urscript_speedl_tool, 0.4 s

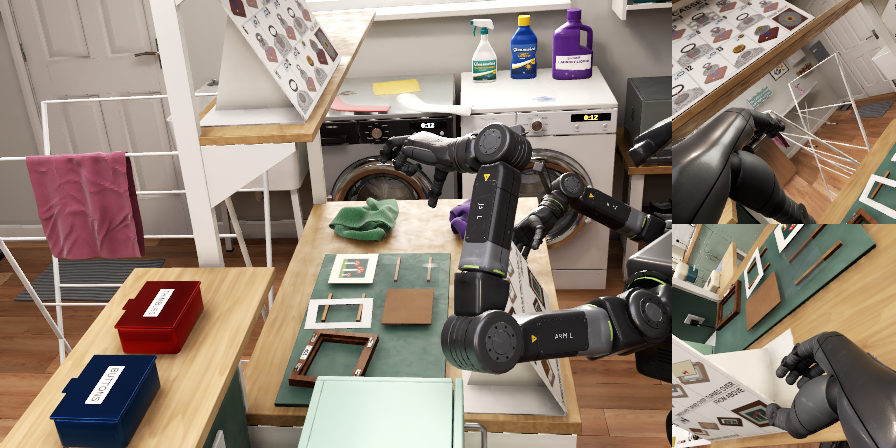R 363 874 1613, -20 15 -97, -83 50 24, 31, tips 15 24 124, 21 70 125, 4 70 125, -12 70 122, -28 73 109. L 85 548 1313, -44 81 39, 61 59 -53, 96, tips 15 12 123, 24 -105 124, 6 -106 125, -10 -40 66, -21 -39 60. Base. Camera 975, -4 43 90, 100 9 0

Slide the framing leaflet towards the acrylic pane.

speedl(in_tool([0.005, -0.003, 0.037, 0.00, 0.00, 0.00]), a=5) # right
rq_move(173) # right
set_thumb([0.002, 0.004, -0.001]) # right
set_index([0.000, 0.000, 0.000]) # right
set_middle([0.000, 0.000, 0.000]) # right
set_ring([0.000, 0.000, 0.000]) # right
set_little([0.000, 0.000, 0.000]) # right
speedl(in_tool([0.000, 0.000, 0.000, 0.00, 0.00, 0.00]), a=5) # left
rq_move(0) # left
set_thumb([0.000, 0.000, 0.000]) # left
set_index([0.000, 0.000, 0.000]) # left
set_middle([0.000, 0.000, 0.000]) # left
set_ring([0.000, 0.000, 0.000]) # left
set_little([0.000, 0.000, 0.000]) # left
set_base([0.000, 0.000, 0.000])
